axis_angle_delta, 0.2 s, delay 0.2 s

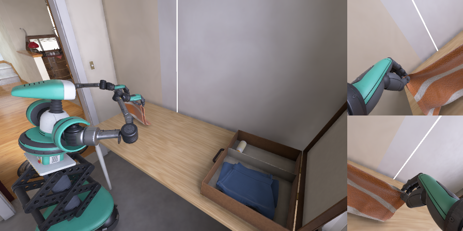R 633 -179 200, 42 -6 -91, 87 -26 42, 1, tips 18 44 122, 22 61 127, 3 58 126, -13 51 122, -27 52 109. L 694 63 200, 40 -16 -90, -88 21 -42, 0, tips 20 -48 121, 16 -62 126, 4 -53 124, -12 -51 122, -28 -53 110. Base. Camera -156 -1104 785, 69 52 -50, 60 -80 -1

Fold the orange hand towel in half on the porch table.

right position: -3.0 0.8 -3.3; rotation: 0.23 0.97 -0.02 1.6; gripper: 0.0; thumb: 0.2 2.7 -1.5; index: -0.3 -2.3 -1.0; middle: 0.1 -1.0 -0.5; ring: 0.0 0.0 0.0; little: 0.0 0.0 0.0
left position: -3.0 0.9 -3.4; rotation: 0.25 0.93 -0.26 1.8; thumb: 0.0 -2.4 -1.4; index: 0.4 2.4 -0.9; middle: 0.0 0.7 -0.4; ring: 0.0 0.0 0.0; little: 0.0 0.0 0.0
base: 0.0 0.0 0.0
